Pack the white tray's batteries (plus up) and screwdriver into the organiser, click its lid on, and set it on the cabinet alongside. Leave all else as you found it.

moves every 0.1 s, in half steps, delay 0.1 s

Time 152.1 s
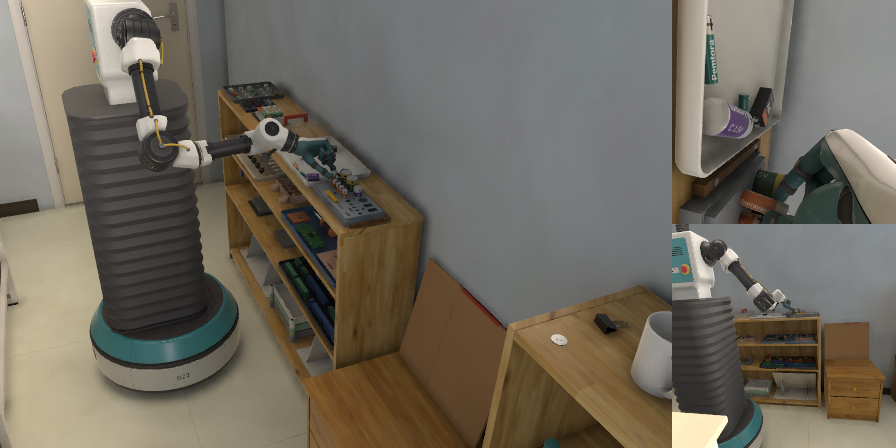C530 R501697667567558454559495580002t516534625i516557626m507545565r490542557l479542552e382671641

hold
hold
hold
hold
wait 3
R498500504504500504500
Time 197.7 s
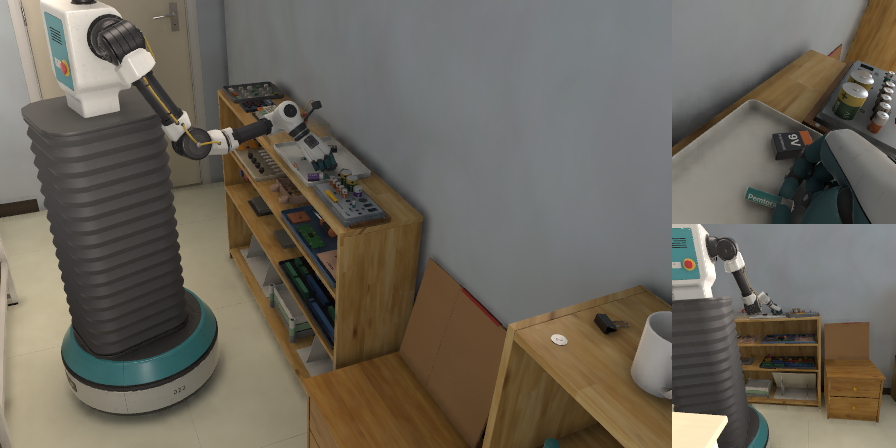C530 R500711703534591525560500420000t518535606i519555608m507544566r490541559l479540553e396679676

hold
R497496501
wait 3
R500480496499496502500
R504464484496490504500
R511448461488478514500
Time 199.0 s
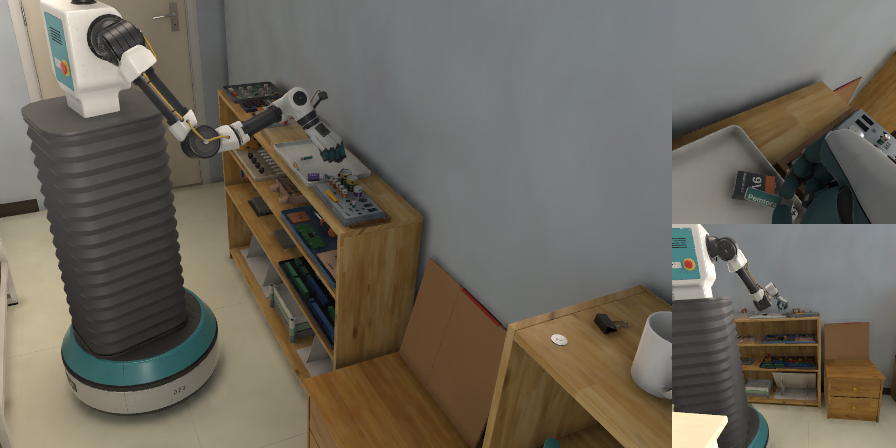C530 R503698688512598515580500440000t517535606i519555608m507545565r490542558l478541553e407672662

R524464411462450519500t501506497i501495497m500500499r500501499l500500499
R522470411459450515500i501494497l500501499
R522472411459452511500t501507496i501493496m500500498r500501498
R522476412456452507500t501508496l500501499
R523478413456450503500i502492496
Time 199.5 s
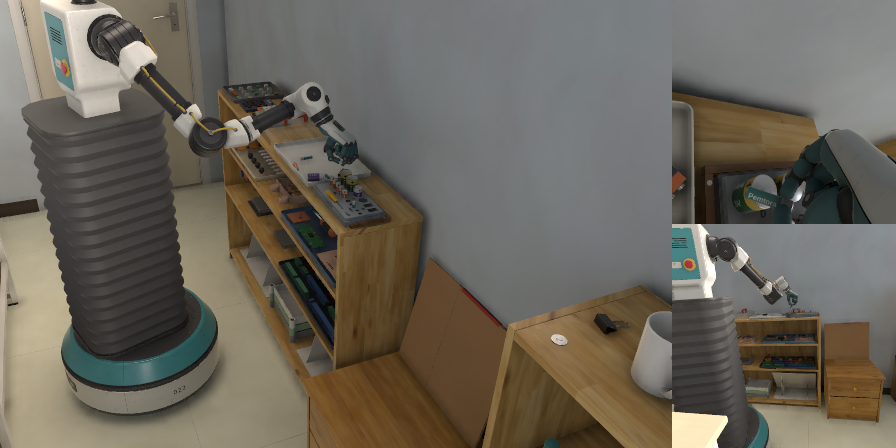C530 R509691665496599483598500478000t518535606i519554608m507545564r490542557l478542552e414663648

R524482411455450500500
R522486411457450496500
R522490412458452495500
R520496411458450490500
R521504414460452487500
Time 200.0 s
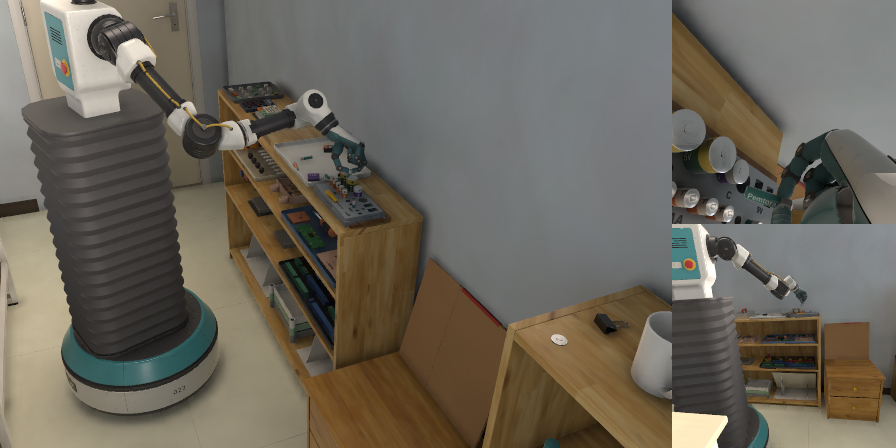C530 R516687642510586450598500519000t518535606i521554608m507545563r490543556l478542551e413655632

R519520418463454484500
R517534430470462485500
R510544454479474489500
R503542481489486495500i500493496
R499528497t501505498i499496497
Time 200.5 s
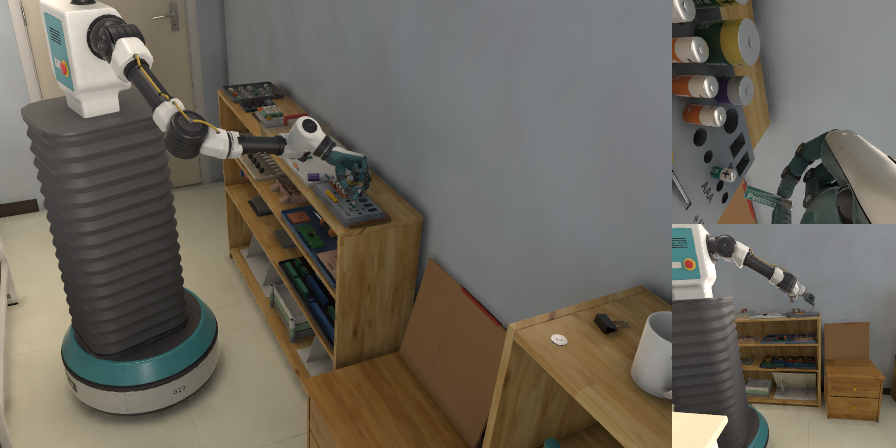C530 R521692623538567436586500551000t518535606i521554608m507545563r490543556l478542551e407649619

Rt501504498m500500501
Rr500500501l501499501
Ri500496498m500500502
hold
R498500504500502496500
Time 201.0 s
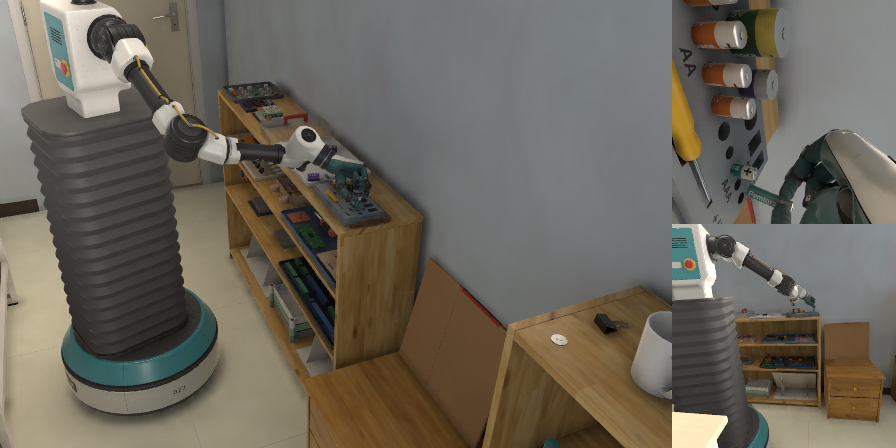C530 R522696623540566436585500553000t518535606i519554608m507545564r490543557l478541552e406652620

R498506508496502491500
R496510512494502490500
R496508509
R496502503
R500500496
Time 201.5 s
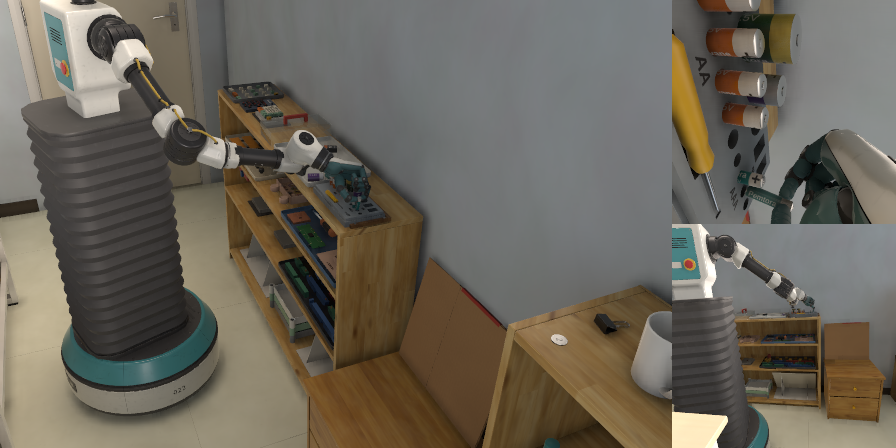C530 R522698624542562434585497552000t518535606i519555608m507545565r490543557l478541552e405656623

R500498496496500496500
R497500501487500491500
R494502508485500490500
R493502510
R496500509
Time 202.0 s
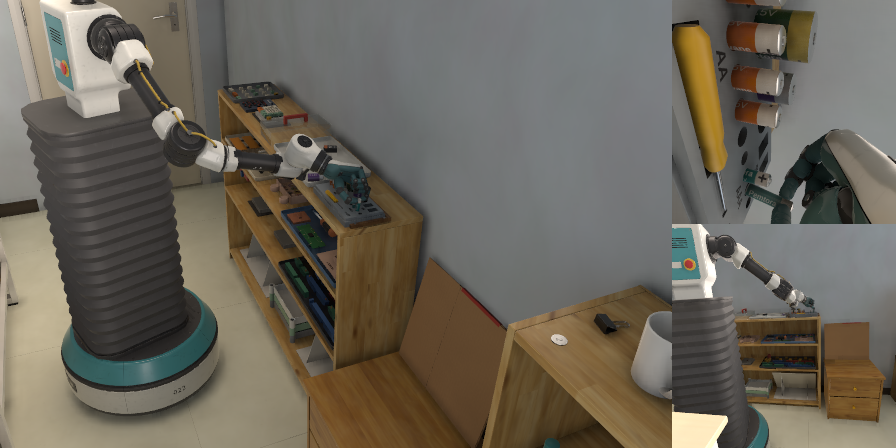C530 R522699623545556430585497552000t518535606i519555608m507545565r490543557l478541552e404658624

hold
hold
R497496501
hold
R497496501502500501500
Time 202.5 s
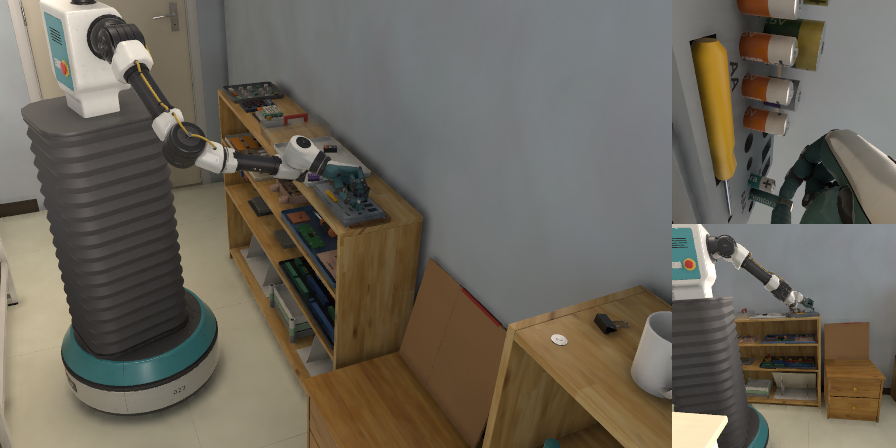C530 R521699624545555430585497552000t518535606i519555608m507545565r490543557l478541552e403659625

R496500504505500503500
R495506506510500507500
R495514506510500507500
R497516505509500504500
R498512504
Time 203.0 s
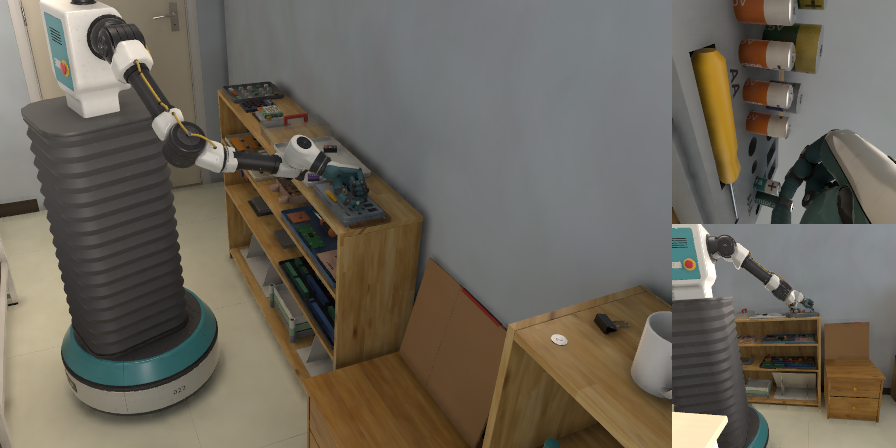C530 R521701625543560432585497552000t518535606i519555608m507545565r490543557l478541552e403659625

hold
hold
hold
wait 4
Rt500502499i501498499
Rt501500500i500499500
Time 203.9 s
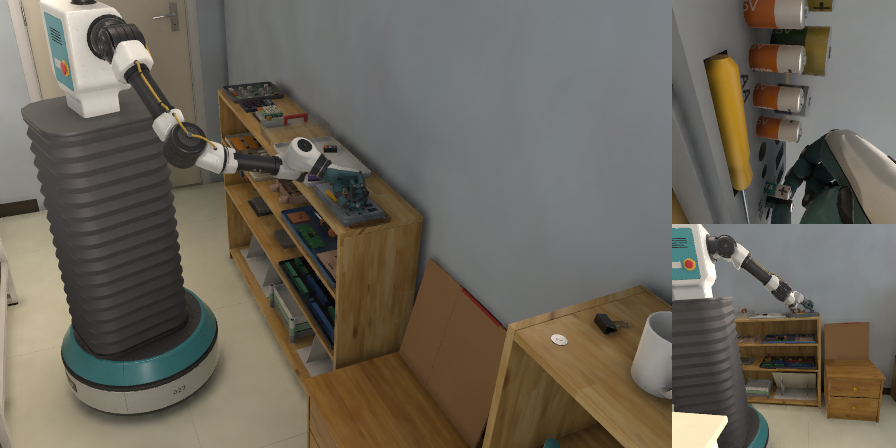C530 R521703625543561434585497552000t518535606i519555609m507545565r490543557l478541552e403659626

Rt500498500i500502500
Rt500495501i499505500
Rt499492500i498511499m500499502r500500502l500500502
Rt499495500i499509499m500499505r500498503
Rt499499499m499500506r500497504l501498505
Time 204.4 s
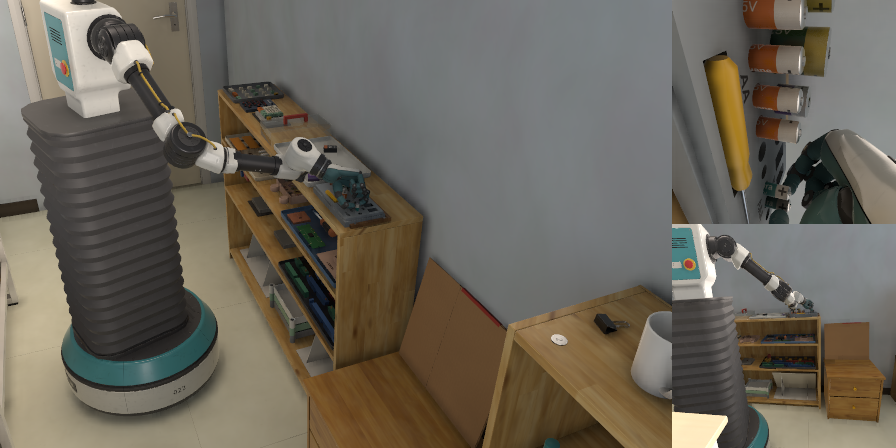C530 R521703625543561434585497552009t518529607i518562608m507544566r490542558l478541553e403659626

Ri500501500m499500506r500498504
R499486502m500500505l500500503
R499472502r500500502l500500502
R494460513504506502500m500500502r500500502l500500502
R486460529506514505500r500500502l501499502
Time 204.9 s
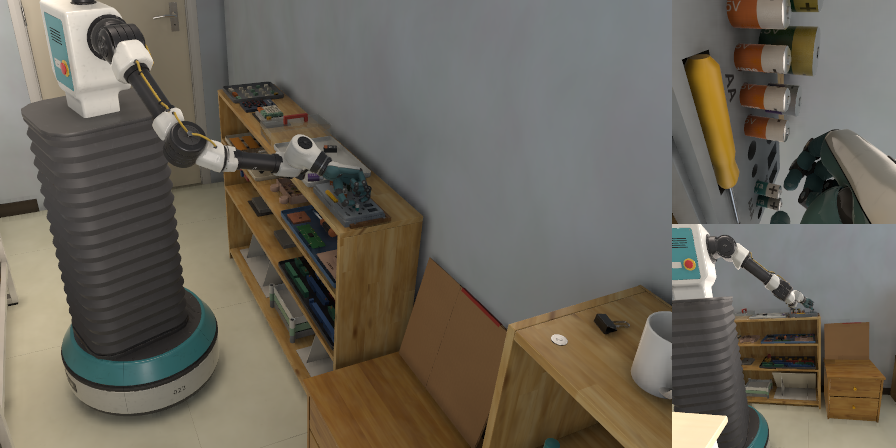C530 R521700625543561434585497552010t517529606i518565608m507544574r490540563l478540558e404658625

R474464556513526509500r500500502
R465474583520540510500r500500502
R457480604526550511500
R452484614529556510500
R450486618530558506500
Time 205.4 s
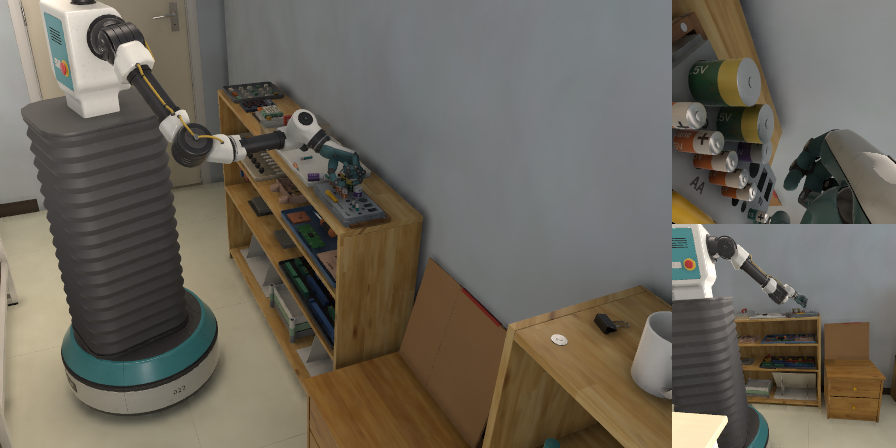C530 R513695642519574435597497525010t517529606i518565608m506544574r490540566l479539559e406663634

R449488620531558505500
R450492618533560501500
R449494615532558498500
R449496615531558496500
R448496617530558493500
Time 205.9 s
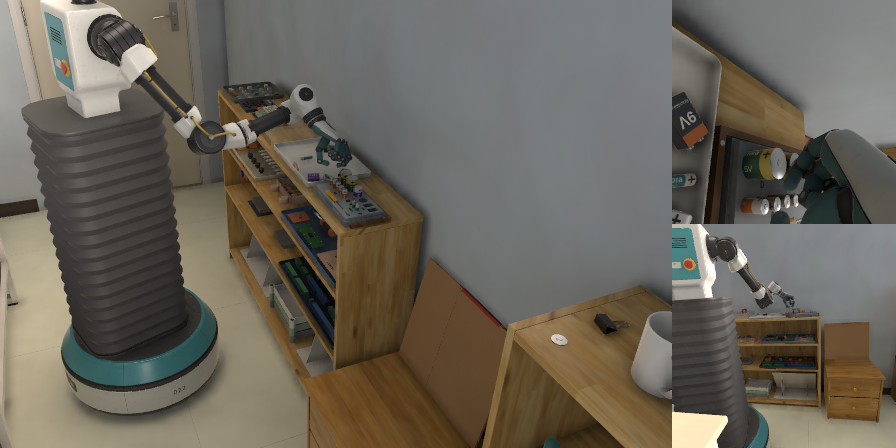C530 R500694671491589456597498476010t517529606i518565608m506544574r490540566l479539559e410670663

R449498615529558488500
R447502614528558485500
R448506613526558484500
R448508613525558481500
R450514609521556479500
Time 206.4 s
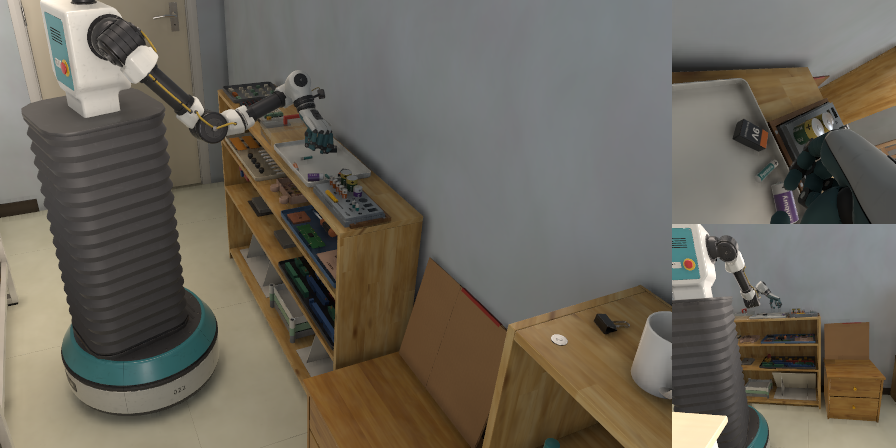C530 R488695700487598484574499433010t517529606i518565608m506544574r490540566l479539559e407670688

R452520605520552479500
R461526586514544480500
R473528558509530487500
R485524530506516492500
R492512512504506497500
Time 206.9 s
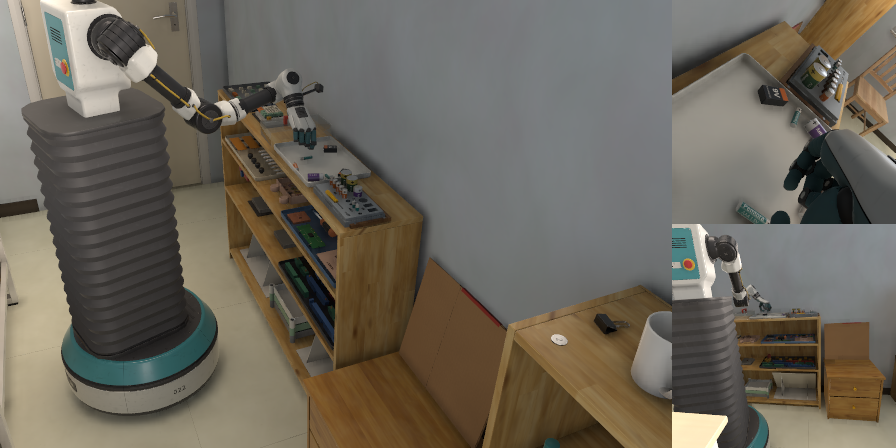C530 R480701720499600499547500412010t517529606i518565608m506544574r490540566l479539559e400668704

hold
R498498499500500500500
R497496501
R497498501
R496516500
R496538500
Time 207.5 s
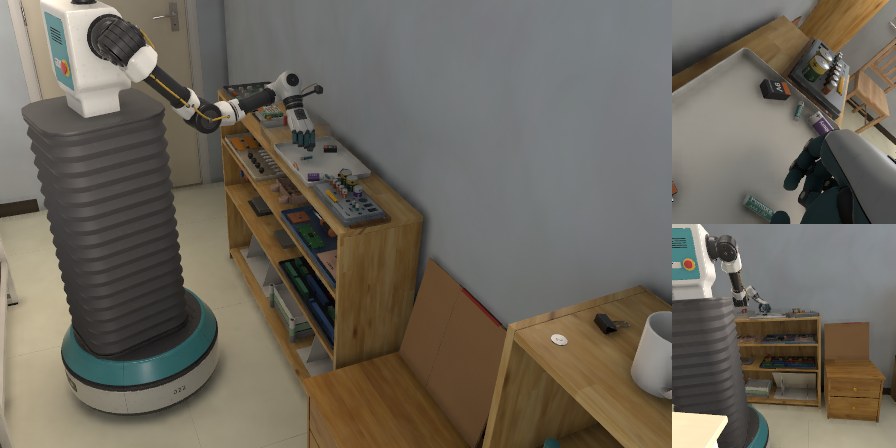C530 R480703722500600500545500411010t517529606i518565608m506544574r490540566l479539559e399668705

R496548500
R497542501498502499500
R497524501
R497508501
hold
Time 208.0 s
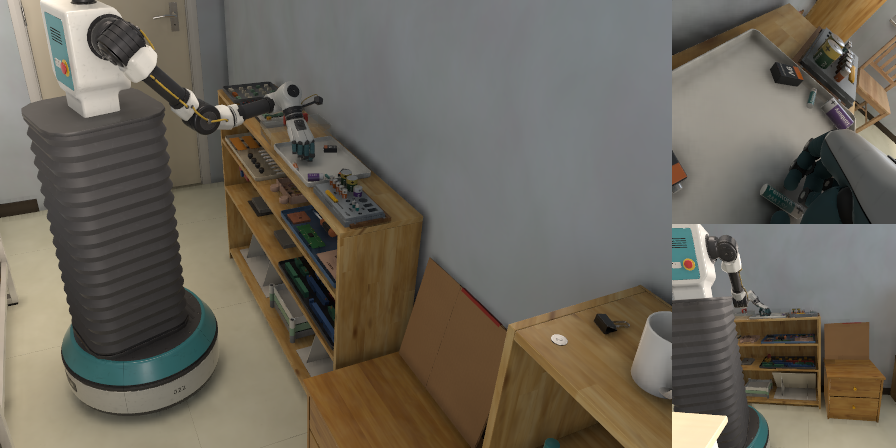C530 R479713722500600500544500410010t517529606i518565608m506544574r490540566l479539559e398669705

hold
Rt500505500i500495500
hold
Ri500495500
Ri501495500
Ri501495500
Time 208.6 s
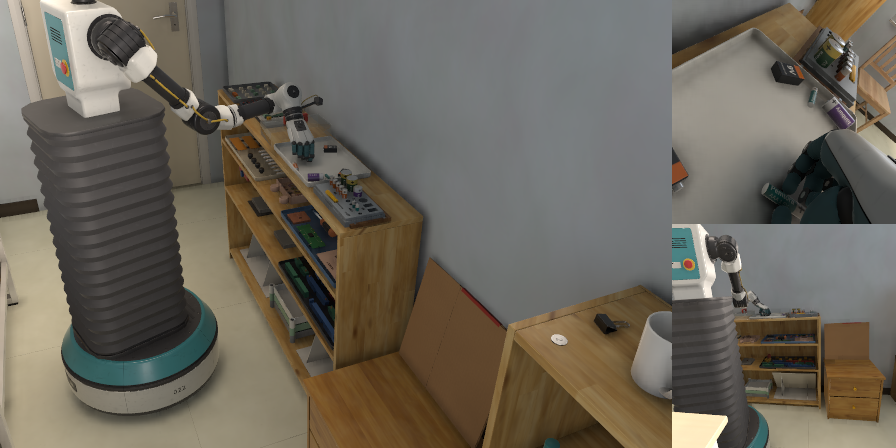C530 R479713722500600500544500410003t517534606i518560608m506544574r490540566l479539559e398669705

Rt500497500i501495500
Rt500496500i500495500
Rt500501499i500499499
Rt501505498i501497497m500500498r500501498l500500498
Rt501509497i501495496m500500497r500500497
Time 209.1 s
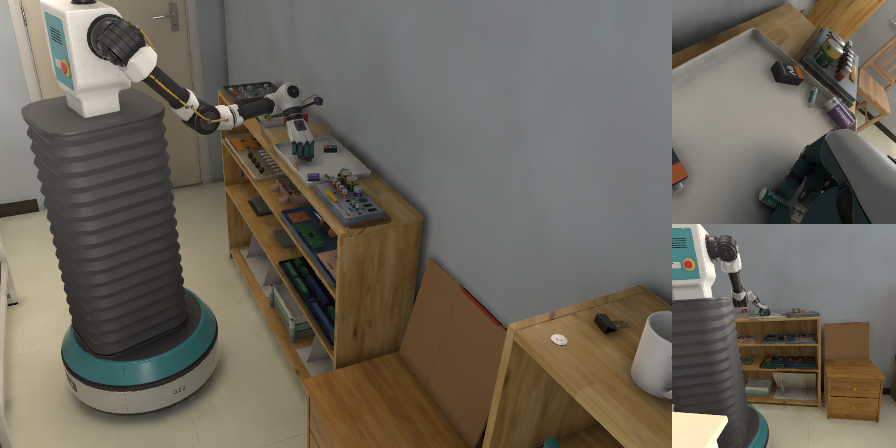C530 R479713722500600500544500410002t517532606i519555608m506544574r490540566l479539559e398669705

Rl501500497
R498494499t501507498i501493497m500500497r500500497l501501497
R498486499m500500497r500500497
R498472499m500500497r500500497l500500498
R515462492500492500500t500507497i501492496m500500497r500500497l500500498
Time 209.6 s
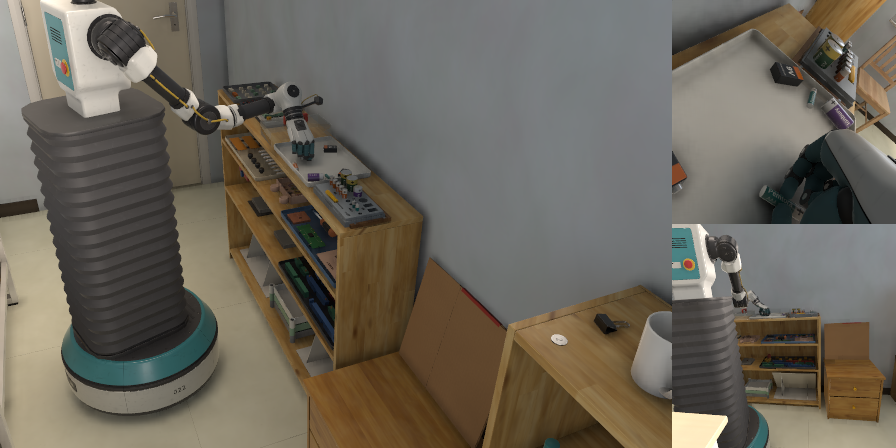C530 R480712722500600500544500410000t518535606i519555608m506544569r490540561l479540555e398669705

R544464479500482500500
R562480471500474500500m500500497r500501497l500501498
R562504471500476500500
R542522479500482500500m500500497l500501498
R518528491
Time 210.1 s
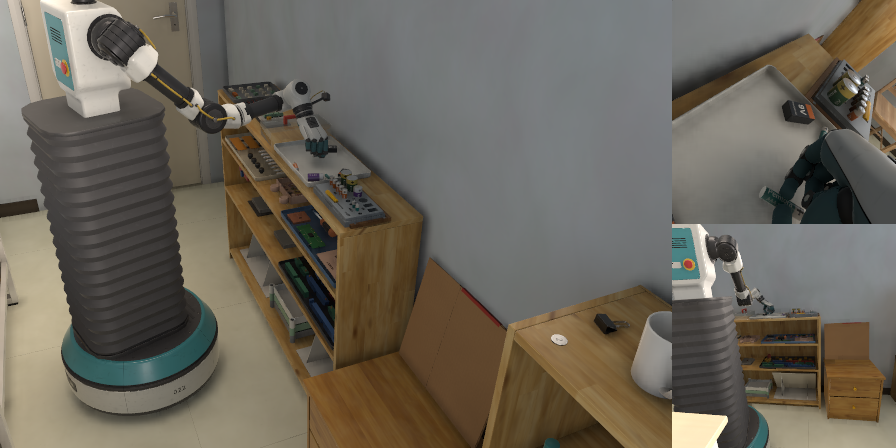C530 R491709717500600500557500418000t518535606i519554608m506544565r490541558l479540552e404667701

R501520498m500501498r500501499l500501499
R495510502501500498500
hold
Rr499501499
R498496499
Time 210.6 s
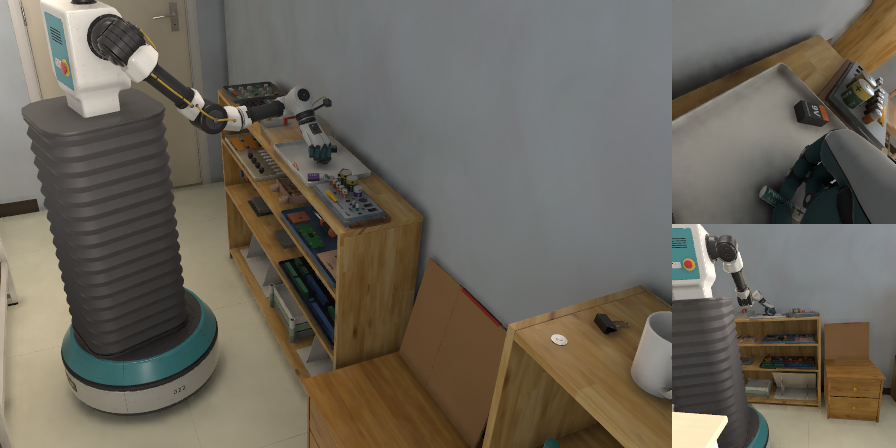C530 R492713716500600500559500419000t518535606i519554608m506545563r490541557l478542551e405667700

hold
hold
hold
R498496499
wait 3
Rt500504499i501496498
Rt501500500i500499500
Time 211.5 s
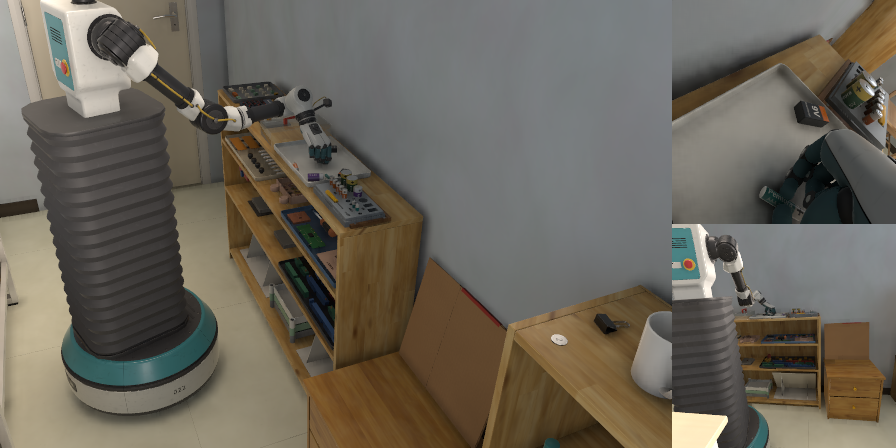C530 R492713716500600500559500419000t518535606i519554608m506545563r490542556l478542551e405667700

Rt500498500i500502500
Rt500495501i499504500
Rt500492500i499511499m500499503r500499502l500499501
Rt500493500m500499506r501497503l500499504
Rt500499499i499506499r500499506l500499503
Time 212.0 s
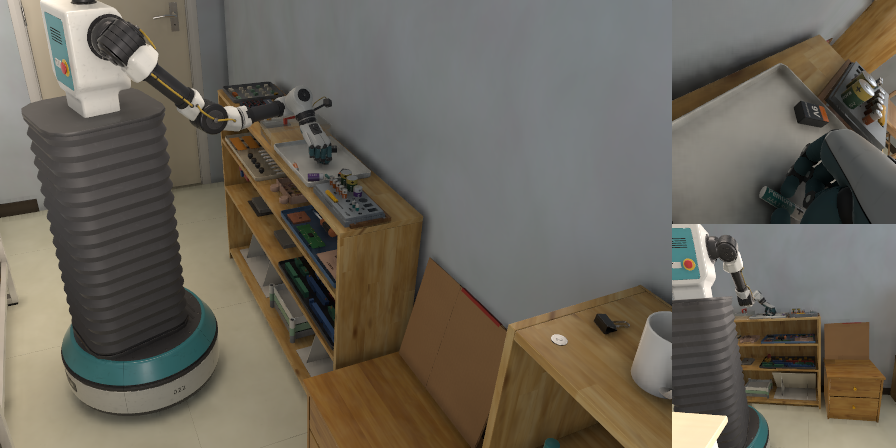C530 R492713716500600500559500419004t518532607i518557608m506545563r490542556l478542551e405667700

Ri500501500m500500506r500499504l501499505
R496486500t500502500m500500505r500500504l501499504
R495470502m500500505l500500503
R478456509500508500500r500500502l500500502
R449452521500520500500r500500502
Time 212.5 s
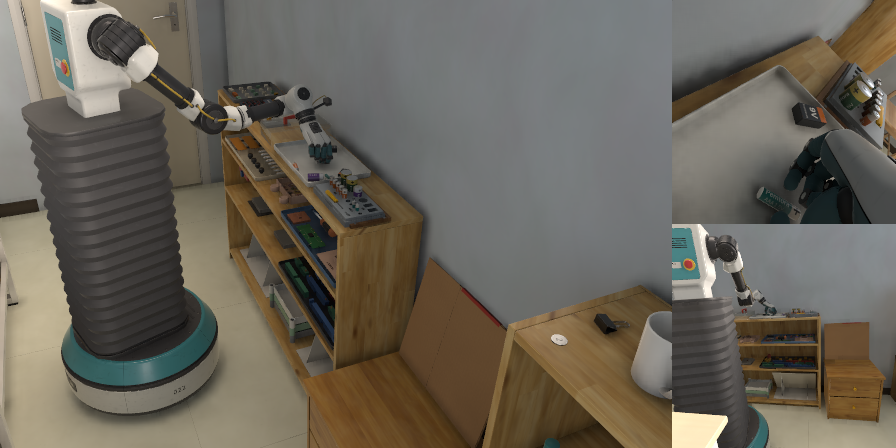C530 R492711716500600500559500419010t518529606i518565608m506544573r490540563l478540558e405667700

R432460529500526500500r500500502
R435472528500524500500l501500501
R455484518500516500500r500500501
Rl500499501
R493496501
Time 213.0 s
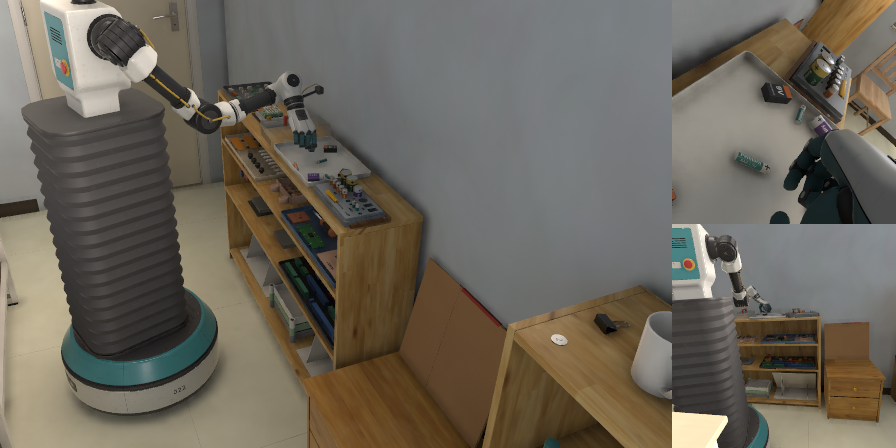C530 R480703721501600501545500411010t517529606i518565608m506544574r490540565l479540559e399669705

hold
hold
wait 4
R497498501
hold
hold
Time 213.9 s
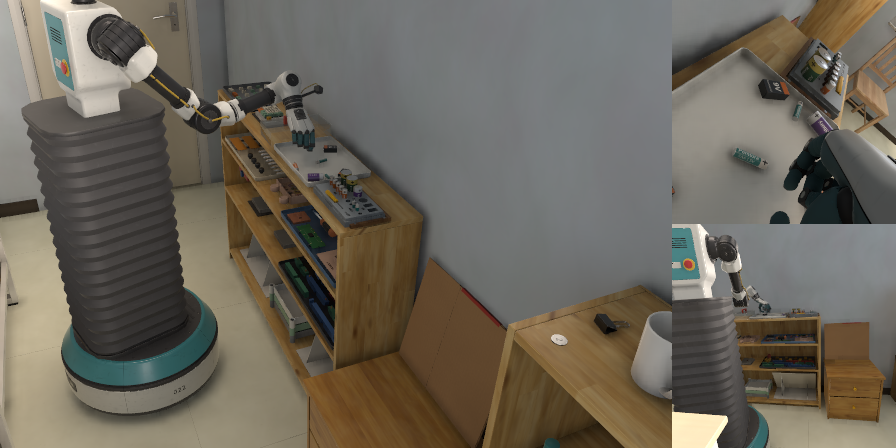C530 R480703722500600500544500410010t517529606i518565608m506544574r490540566l478539560e399669705

hold
R515500492500490500500
R537506485500480500500
R558520473498472499500
R563532473500468500500
R546540480500476500500
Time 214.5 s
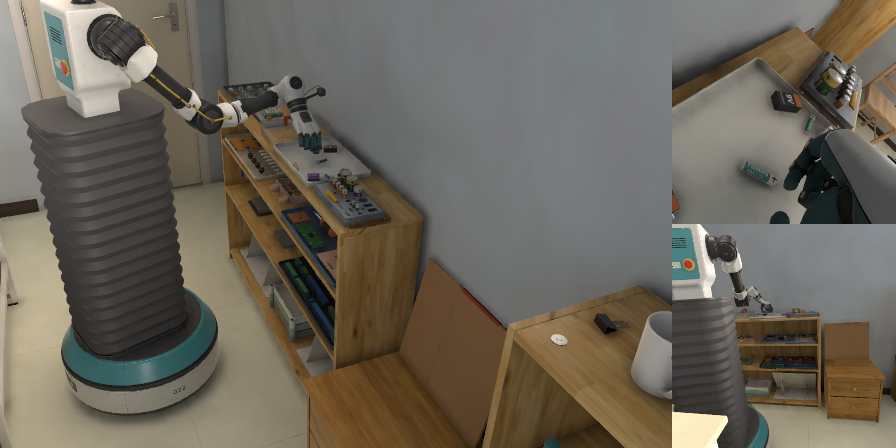C530 R486705719500600500554500416010t517529606i518565608m506544574r490540566l478539560e402668702

R520536492
R502522501
hold
hold
hold
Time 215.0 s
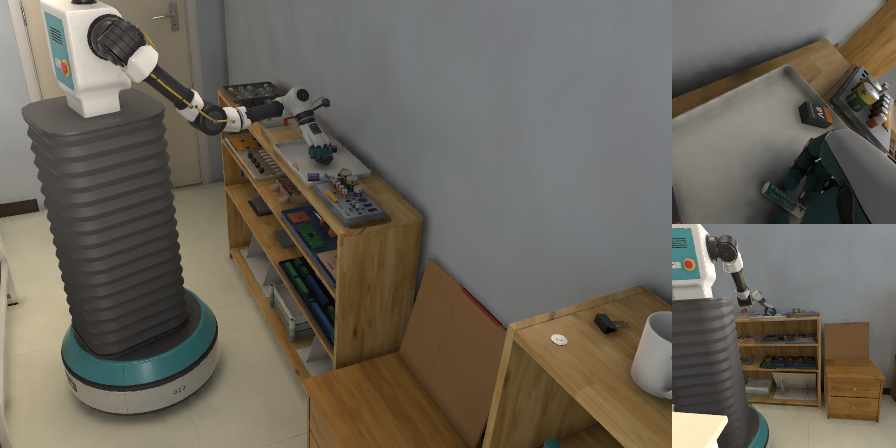C530 R492713717500600500563500422010t517529606i518565608m506544574r490540566l478539560e404668699

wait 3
R496496498
hold
hold
R498496499
hold
hold
Rt500505500i500495500
R497496501
Ri501495500
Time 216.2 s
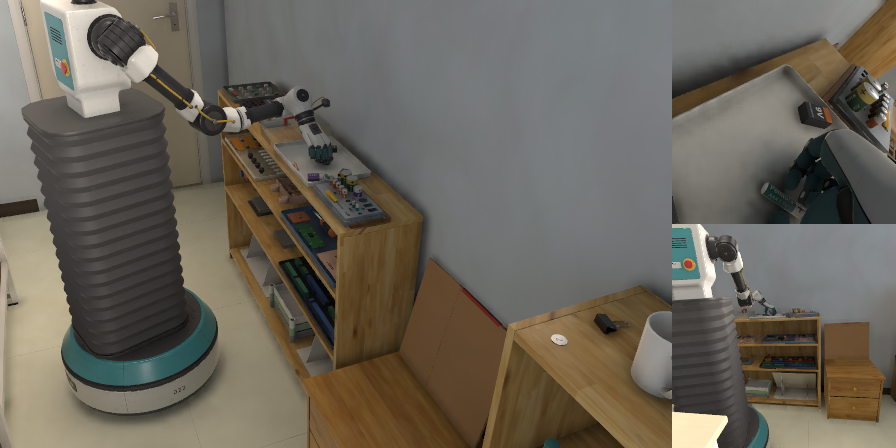C530 R492713716500600500563500422009t518529606i518564608m506544574r490540566l478539560e404668699

Ri501495500
Rt500501500i501495500
Rt500497500i500495500
Rt500496500i500495500
Rt500501499i500498499
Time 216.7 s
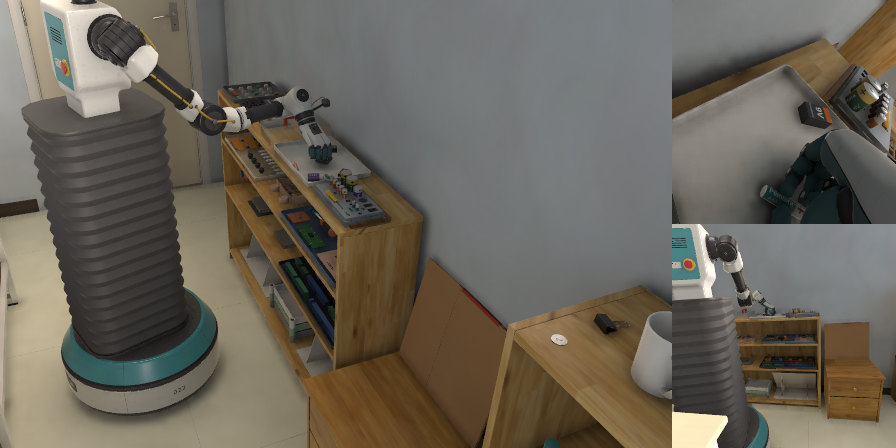C530 R492713716500600500562500422001t517533607i519556608m506544574r490540566l478539560e404668699

Rt501506498i501497497m500500498r500501498l501501498
Rt501510496i501494495m500500497r500500497
Ri501494496l501501497
R497494501i501493497m500500497r500500497
R497486501m500500497r500500497l500500498
